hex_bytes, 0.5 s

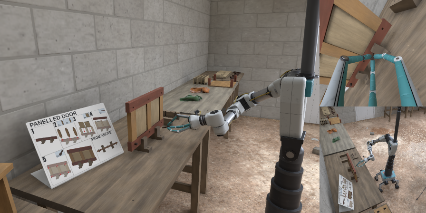R 55 522 1364, -87 32 39, 29 95 -13, 7, tips 0 -11 198, 8 5 199, -9 5 199. Base. Camera 1439, 0 28 96, 100 0 0

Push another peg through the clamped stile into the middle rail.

550877966B02801803D8A800800800800800800800800800800800800
